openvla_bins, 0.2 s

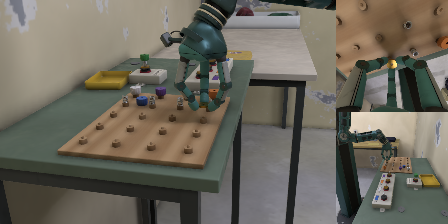R 73 -20 749, 3 94 34, 93 -16 34, 22, tips 0 -19 152, 17 10 153, -17 10 152. Base. Camera 292, -4 -94 -34

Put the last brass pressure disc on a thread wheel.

131 102 142 129 136 131 13 128 128 128 128 128 128 128 128 128 128 128 128
